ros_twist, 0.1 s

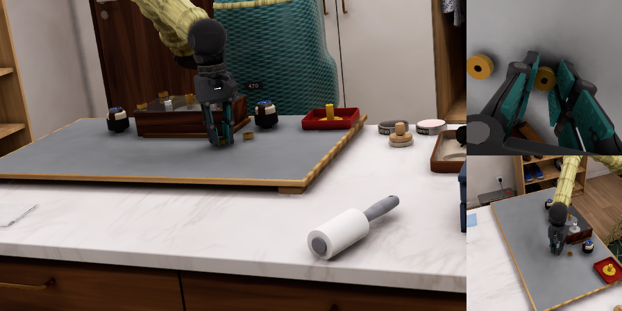R 860 81 55, 1 0 -100, 54 -84 0, 22. Camera 2530 616 540, -91 -28 -29, -25 96 -13

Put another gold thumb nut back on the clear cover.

twist: {linear: {x: -0.001, y: 0.003, z: 0.058}, angular: {x: -0.01, y: 0.00, z: 1.77}}
gripper: {position: 0.012}
